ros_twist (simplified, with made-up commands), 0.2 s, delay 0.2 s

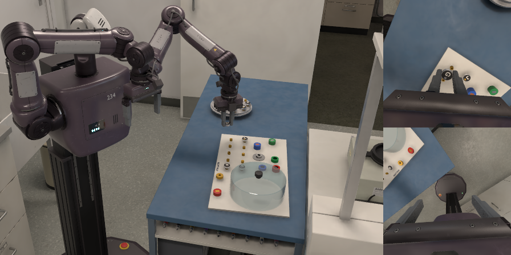R 305 38 1217, 0 0 -100, 0 -100 0, 110. L 253 528 972, 0 0 -100, 45 89 0, 23. Base. Camera 1333 -785 1952, -60 61 -51, 71 71 1

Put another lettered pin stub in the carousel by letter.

right_twist: {linear: {x: 0.000, y: 0.000, z: 0.000}, angular: {x: 0.00, y: 0.00, z: 0.00}}
right_gripper: {position: 0.110}
left_twist: {linear: {x: -0.171, y: 0.162, z: 0.012}, angular: {x: 0.00, y: 0.00, z: 0.00}}
left_gripper: {position: 0.000}
cmd_vel: {linear: {x: 0.000, y: 0.000}, angular: {z: 0.00}}
